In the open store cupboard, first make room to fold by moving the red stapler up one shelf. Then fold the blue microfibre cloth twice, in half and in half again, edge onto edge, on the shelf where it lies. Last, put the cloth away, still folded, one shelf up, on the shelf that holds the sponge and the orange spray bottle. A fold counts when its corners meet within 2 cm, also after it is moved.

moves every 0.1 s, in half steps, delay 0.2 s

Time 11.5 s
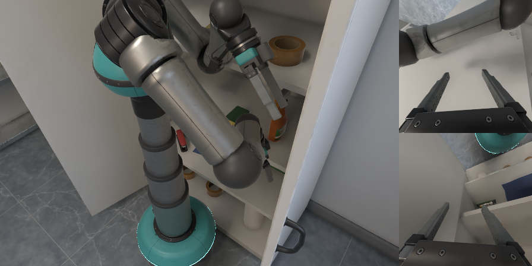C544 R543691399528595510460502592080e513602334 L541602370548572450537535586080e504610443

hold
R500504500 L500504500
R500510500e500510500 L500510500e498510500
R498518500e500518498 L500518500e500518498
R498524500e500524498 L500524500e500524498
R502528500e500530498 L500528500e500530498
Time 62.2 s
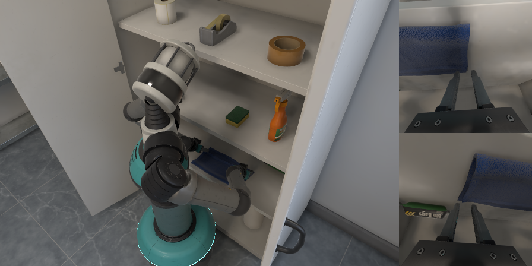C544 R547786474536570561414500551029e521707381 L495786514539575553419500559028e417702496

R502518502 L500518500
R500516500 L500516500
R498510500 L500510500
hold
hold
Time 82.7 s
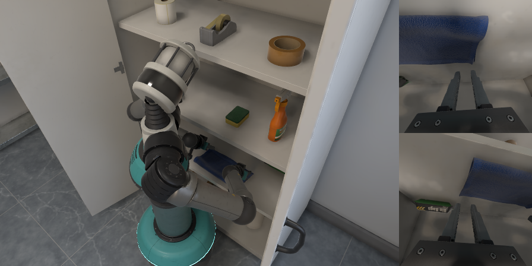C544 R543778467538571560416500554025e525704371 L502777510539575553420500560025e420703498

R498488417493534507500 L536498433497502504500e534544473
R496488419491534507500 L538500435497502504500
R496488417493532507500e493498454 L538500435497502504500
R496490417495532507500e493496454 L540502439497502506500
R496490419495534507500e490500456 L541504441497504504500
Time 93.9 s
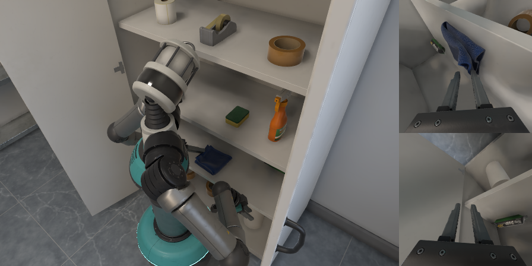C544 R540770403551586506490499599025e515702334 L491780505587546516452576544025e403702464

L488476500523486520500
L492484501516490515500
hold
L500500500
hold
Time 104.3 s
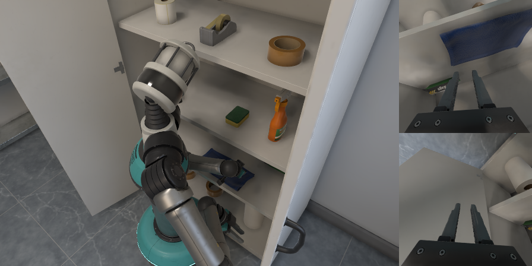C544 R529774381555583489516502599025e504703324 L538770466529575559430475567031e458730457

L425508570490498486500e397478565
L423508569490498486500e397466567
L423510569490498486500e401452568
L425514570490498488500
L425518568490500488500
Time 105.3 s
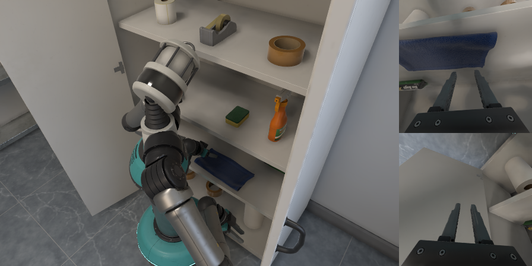C544 R529774381555583489516502599025e504703324 L500778500546576546426504567043e411702489

hold
hold
L499514508500498500500
L495526517500496500500
L495530521500496500500
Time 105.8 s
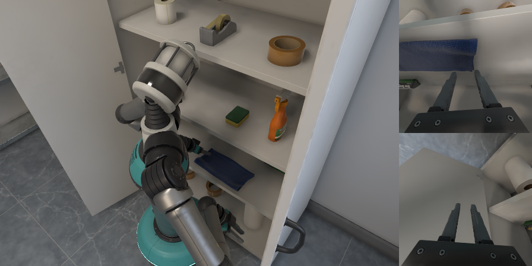C544 R529774381555583489516502599025e504703324 L496780504547576544426507567043e410700489

L497530520500496500500
L498528516
L497524510
L497522504
L500522500
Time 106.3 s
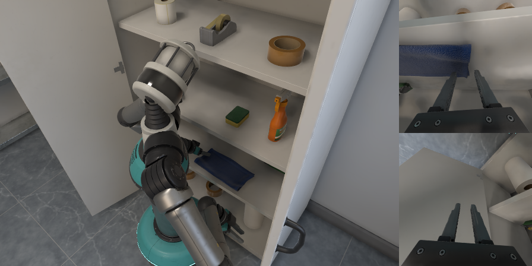C544 R529774381555583489516502599025e504703324 L495788509546576545424507565043e412703488

hold
L498506498
hold
hold
L503506496500500502490
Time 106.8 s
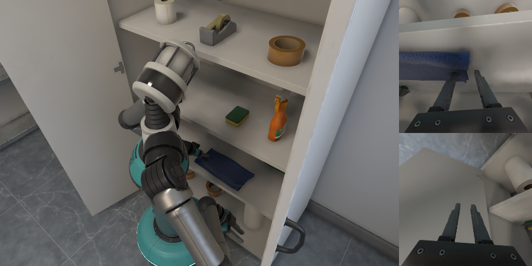C544 R529774381555583489516502599025e504703324 L495791509547576546424507565043e413705486

L505508495500500502479e509506505
L505508495
L501508496500498502479
L501508496
L501508496499500504493
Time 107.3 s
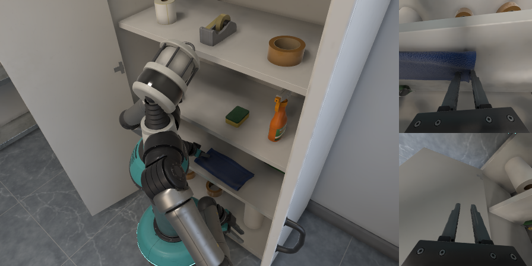C544 R529774381555583489516502599025e504703324 L497790508547575546424508565015e414706486

L501508496499500504494
L501508496
hold
L501506496
L503496492499500504500
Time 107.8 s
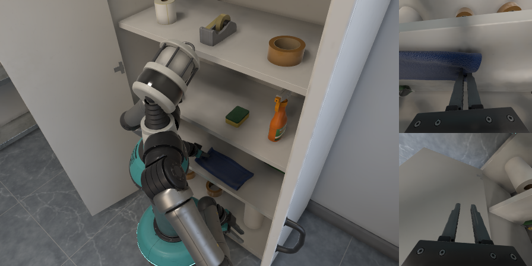C544 R529774381555583489516502599025e504703324 L497790507546575546424507565007e414706486

L508484489
L512476490501500504500
L512470490503500505500
L512470490503500505500
L511472492504500503500
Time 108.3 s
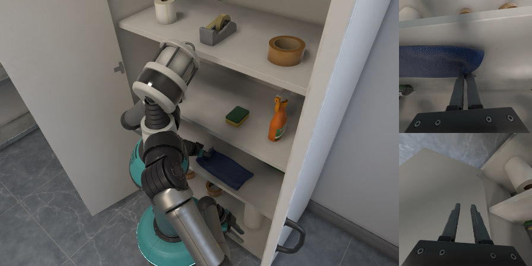C544 R529774381555583489516502599025e504703324 L499786505544576547424504565006e415707487

L507482495
L502494498
hold
hold
L514482488503502507500
L526462478504502513500e529518510
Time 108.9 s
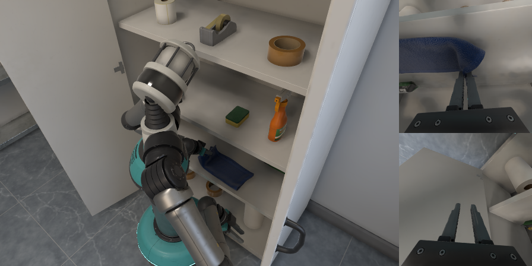C544 R529774381555583489516502599025e504703324 L501782503543576548424502565006e415707487

L535456471506502515500
L537460469508502515500
L537466467510502514500
L539472468512500512490
L542476466513500510500
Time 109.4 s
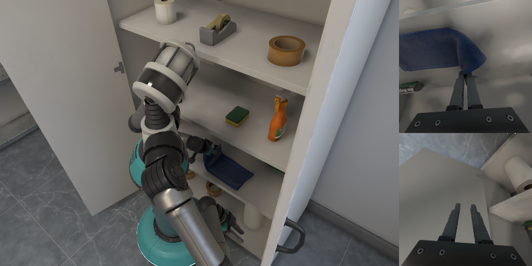C544 R529774381555583489516502599025e504703324 L509772496535578552425490566006e426715486

L544480464513500510500
L544488464515500510500
L542496464514500512500
L540504466512500514500
L540512466512500516500
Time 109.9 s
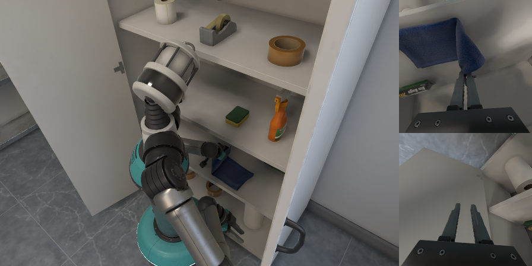C544 R529774381555583489516502599025e504703324 L522767486526574562428472563005e444726474

L537518467512500516500
L533520471514500516500
L528522474516500515500
L526524478518500515500
L523526479518500515500e546498452
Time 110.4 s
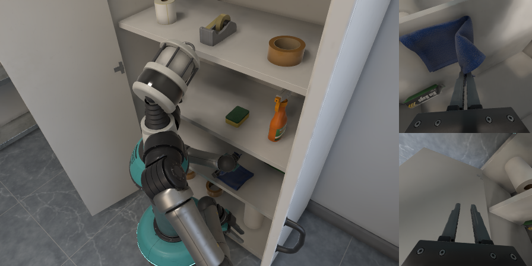C544 R529774381555583489516502599025e504703324 L531771478516569571432456559004e461730463

L521524481516502515500e541496454
L512516488511502510500
hold
hold
hold
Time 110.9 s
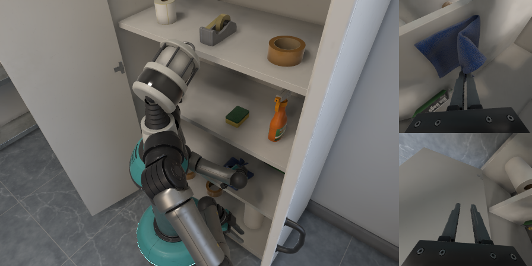C544 R529774381555583489516502599025e504703324 L536776473509560579438441552004e470729455

L500500500
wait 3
L505502491507500509500
L513504484515502519500
L517504482517502523500
L515502484515502520500
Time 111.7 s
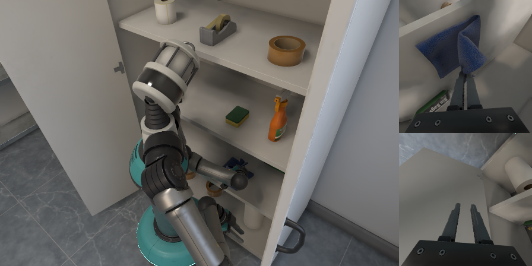C544 R529774381555583489516502599025e504703324 L537776472507558581441437550004e475728452

L508500489510502512500e534488487
L503500496e514496500
hold
hold
hold
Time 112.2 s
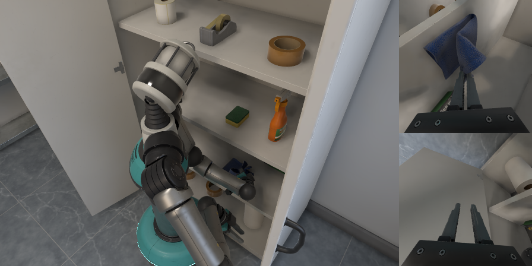C544 R529774381555583489516502599025e504703324 L539777469502550586450426544004e482726449

hold
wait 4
Le509498509
L500500498e515498520
Le519496523
Le521494523
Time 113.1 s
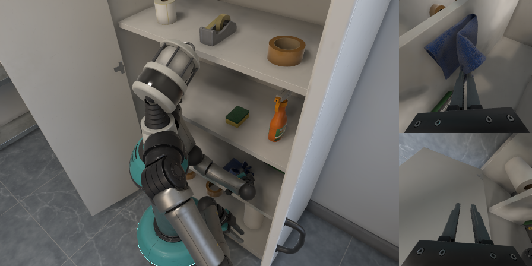C544 R529774381555583489516502599025e504703324 L539777469502550587449426544004e483726451

L502502498500500502500
L509504493501500504500
L512510490503500505500
L509516493503500505500
L505522497503500505500
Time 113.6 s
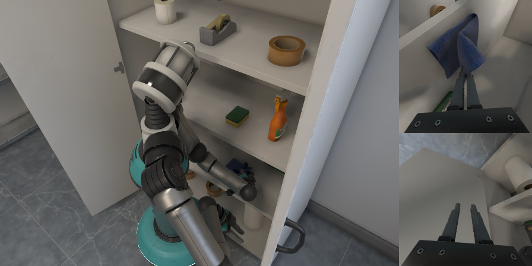C544 R529774381555583489516502599025e504703324 L541778468501549587451424543004e488724451

L503524496
L501520496502500502500
hold
hold
hold
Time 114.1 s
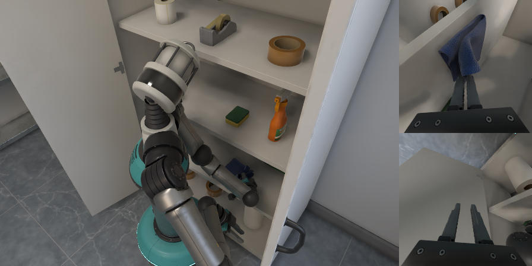C544 R529774381555583489516502599025e504703324 L542783467500547588452422541004e492721446

hold
hold
L500500502500500500521
hold
hold
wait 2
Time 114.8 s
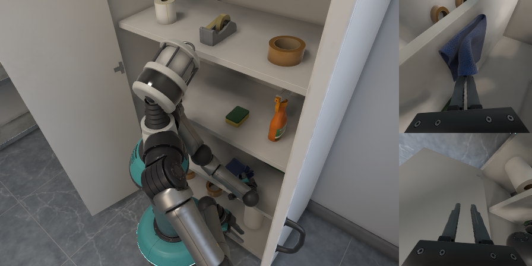C544 R529774381555583489516502599025e504703324 L542783468500548588452423542004e492721447

hold
hold
hold
L503498492498502498500
L513492478492504489500
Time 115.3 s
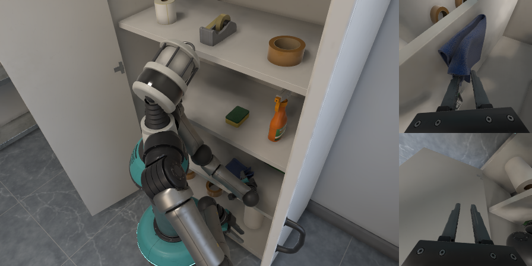C544 R529774381555583489516502599025e504703324 L542783468500547588452422542025e492721446

L517488468485506481500
L512482472481506477500e471518532
L503478482479506477500
L493472493477504476500
L488466498476500474500
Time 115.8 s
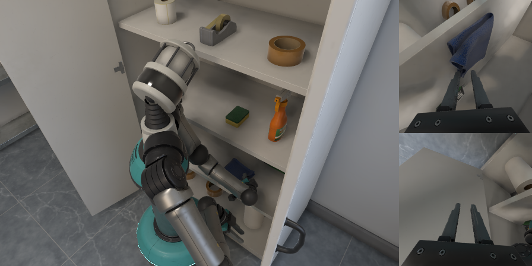C544 R529774381555583489516502599025e504703324 L545779462511557581444436553025e485725453

L486464502476498472500
L488468502479500477500
L494482501490500488500
hold
hold
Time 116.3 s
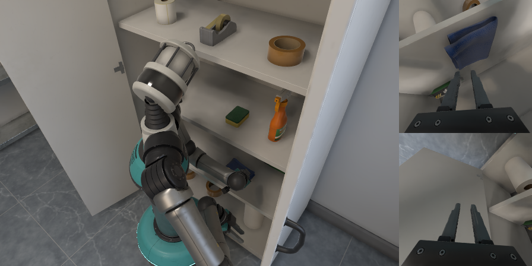C544 R529774381555583489516502599025e504703324 L541771461526569568433462564025e473728463

hold
hold
L500502498
hold
hold
L479500517491496493534
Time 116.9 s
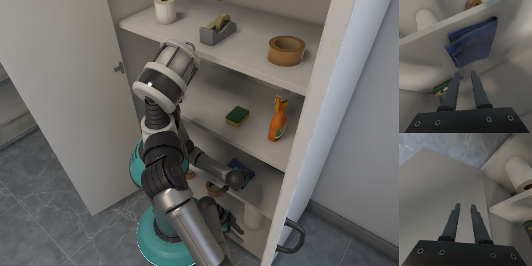C544 R529774381555583489516502599025e504703324 L541771461526569568433462564025e473728463

L456502536482492487500
L449506545478492485500
L451508543478494483500
L453508541479496481500
L456510538479498481500e425472566
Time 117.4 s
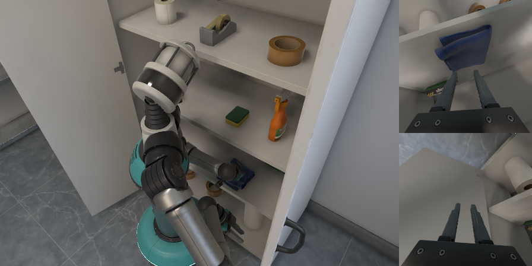C544 R529774381555583489516502599025e504703324 L533772468530574560427478565049e458728474

L456514536477498480500
L458514534478498483500
L475506520487500490500
hold
hold
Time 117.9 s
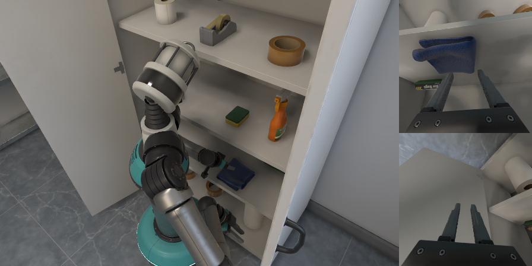C544 R529774381555583489516502599025e504703324 L521775478543579545424504565059e440719490

L502500500500500500500
hold
L502504502
L509520509498500498500
L516534515496500497500
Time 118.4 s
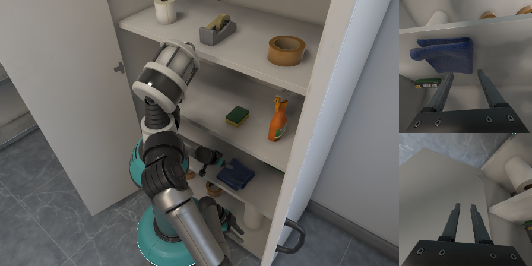C544 R529774381555583489516502599025e504703324 L521776478543579544425505566059e440719490

L518540517494500499500
L514540512
L509536507498500500500
L504532503
L500530500
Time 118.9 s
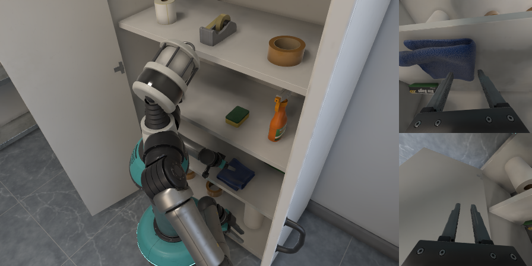C544 R529774381555583489516502599025e504703324 L525786482544579542424508565059e442720490

L500528500
L500518500
Le503500505
L496510499500500502500
hold
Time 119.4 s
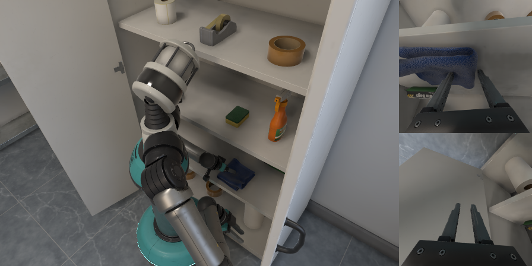C544 R529774381555583489516502599025e504703324 L525790482546579541425509565059e442720489

hold
L498510498499500504490
L501510496499500504481
L498510498499500504500
L496510499500500502490
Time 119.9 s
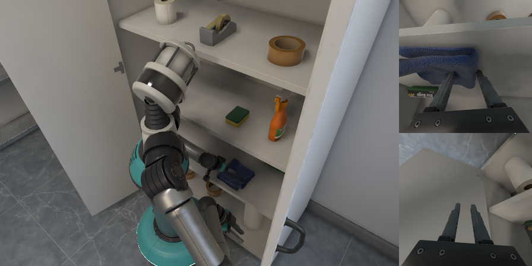C544 R529774381555583489516502599025e504703324 L526790481547579540425511565044e443721488

L498510498499500504490
L498512498501500504490
L498512498500500502490
L496510499500500502490
L496510499499498504490
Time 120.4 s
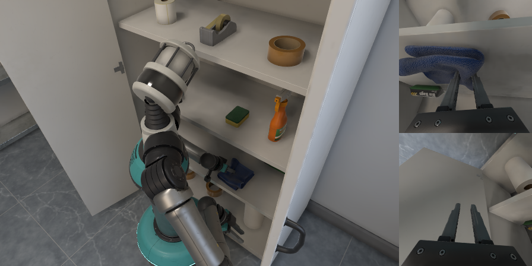C544 R529774381555583489516502599025e504703324 L528790480548578540425513565023e443721488

L496510499499498504491
L494512499499500504492
L494512499499500504493
L494512499499500504493
L496508499499500504494
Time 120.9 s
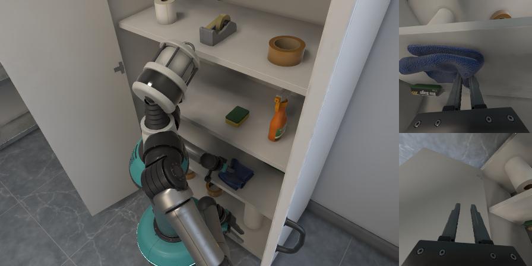C544 R529774381555583489516502599025e504703324 L528789480548578540425513565012e443721488

L497492495499500504494
L499472494
L505456493
L505454495
L505470497
hold
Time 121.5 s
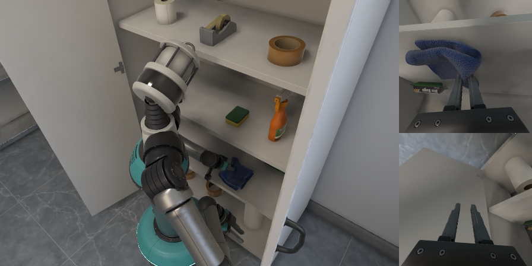C544 R529774381555583489516502599025e504703324 L528783478547579539425512565012e443721488

L500498500
hold
hold
hold
L502478486500502502500e507500505
L504454470499504504500e512502502
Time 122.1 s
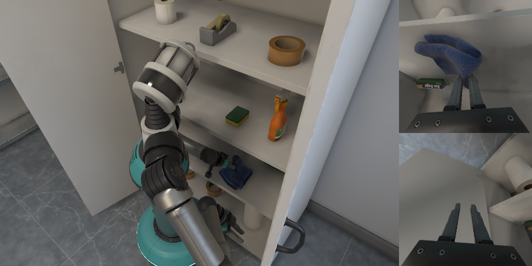C544 R529774381555583489516502599025e504703324 L528780478547579539425512565012e443721488

L503448464499506504500
L500452462499508504500
L496458457497510506500
L492468448493512507500
L483482437490516511500
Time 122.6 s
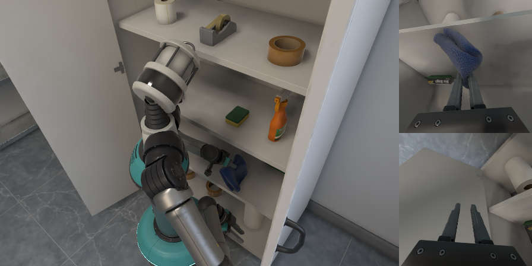C544 R529774381555583489516502599025e504703324 L528767467546582534429510570011e446722487

L478490430488518514500
L475496425485520516500e510508485
L473500423483522516500e510508485
L471502421481522515500e507510481
L471502421481522515500e508510477
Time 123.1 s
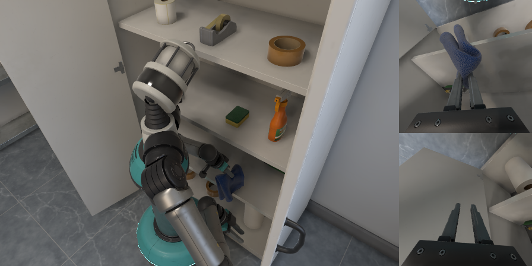C544 R529774381555583489516502599025e504703324 L522765447538591515441511580011e448725481

L471502421483522516500e510508475
L473500427483520516500
L482500457490514511500
L494500485
hold
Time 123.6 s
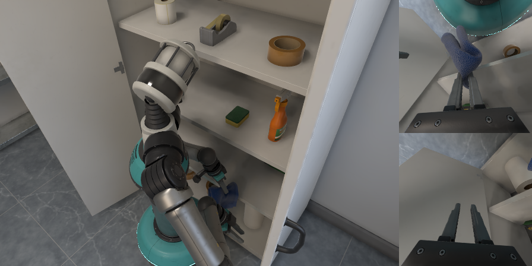C544 R529774381555583489516502599025e504703324 L515765431528596498452515586011e451727475

hold
hold
hold
L500500500498502498500
hold
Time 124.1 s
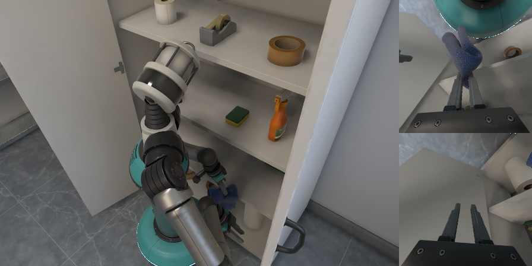C544 R529774381555583489516502599025e504703324 L515765430528596498453515587011e451727475

hold
hold
hold
hold
hold
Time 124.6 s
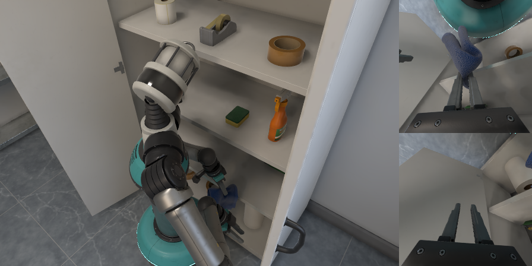C544 R529774381555583489516502599025e504703324 L515765430528596497453516587011e450727475

hold
hold
hold
hold
R500496500 L500496500
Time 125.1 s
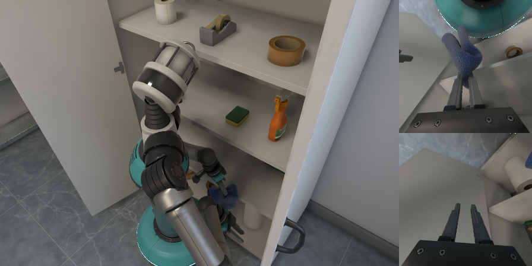C544 R529774381555583489516502599025e504703324 L515765430528596497453516587011e450727475

R500490500e502490500 L500490500e502492500
R500484500e502482500 L500484500e502482500
R500480500e500476500 L500478500e500476500
R500474500e500472500 L500472500e500470500
R500466500e500464500 L500466500e502464500
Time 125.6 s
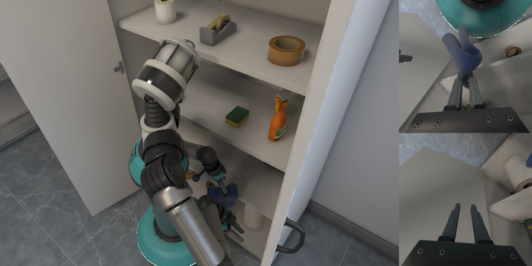C544 R529770381555583490516502599025e505700324 L515762430528596498453516587011e451724475

R500460500e500460500 L500460500e502460500
R500456500e500458498 L500456500e502460498
R500450500e500458498 L500450500e505462497
R500454500e500460498 L500456500e504462499
R500462500e500462500 L500462500e502462500
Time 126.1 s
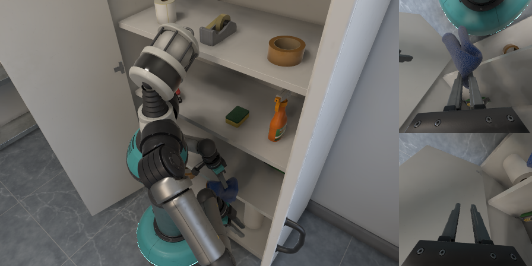C544 R529757381555583490516502599025e505689323 L515749430528596497453516587011e451714475

R500466500e500462500 L500464500e502462500
R500464500e500462500 L500462500e502462500
R500460502e500462500 L500462500e502462500
R500462500e500462500 L500464498e502462500
R500466500e498462500 L500464498e500462500
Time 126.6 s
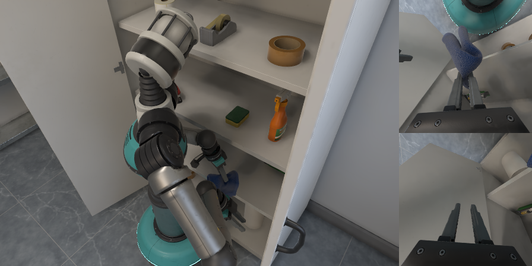C544 R529748381555583489516502599025e505679323 L515739430528596498453516587011e451703475

R500462500e498462500 L500462500e500460500
R500460500e500460500 L500462500e500460500
R500464500e500460500 L500462500e502460500
R500462500e500460500 L500460500e502460500
R500460500e500460500 L500460500e502460500
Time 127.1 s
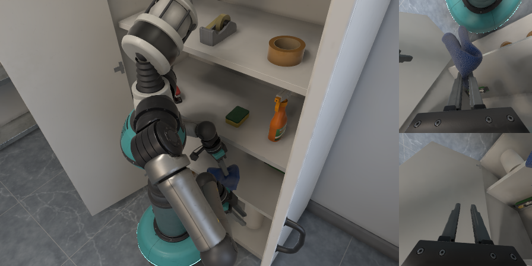C544 R529737381555583489516502599025e505668323 L515729430528596498453516587011e451692475

R500460500e500460500 L500460500e502460500
R500462500e500460500 L500462500e502460500
R500462500e500460500 L500462500e500460500
R500462500e500462500 L498462500e500460500
R500462500e500462500 L498460500e502462500
